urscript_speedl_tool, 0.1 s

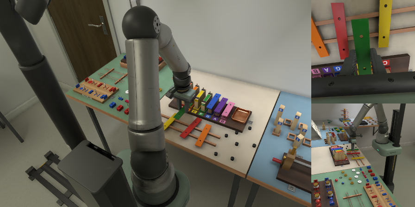R 49 712 769, 0 100 1, -79 0 61, 27. Base. Camera 810, -8 65 76, 99 12 0

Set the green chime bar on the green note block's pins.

speedl(in_tool([-0.230, -0.073, -0.089, 0.03, 0.01, -0.12]), a=5)
rq_move(201)
set_base([0.000, 0.000, 0.00])
